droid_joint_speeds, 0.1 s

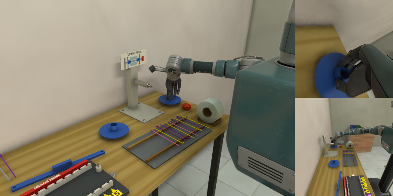R joints 71 45 -74 73 -139 79 -103, 680 -339 37, -1 1 -100, 68 -73 -1, 28, tips 15 26 124, 22 69 125, 4 70 126, -12 64 122, -28 66 110. Torso joints 627. Base. Camera -73 478 511, 69 -61 -40, -66 -75 0

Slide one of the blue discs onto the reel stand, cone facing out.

[0.13, 0.07, 0.03, 0.16, 0.07, 0.19, -0.04, 0.86, 0.000, 0.000, 0.000, 0.000, 0.000, 0.000, 0.000, 0.000, 0.000, 0.000, 0.000, 0.000, 0.000, 0.000, 0.000, 0.000, 0.000, 0.000, 0.00]
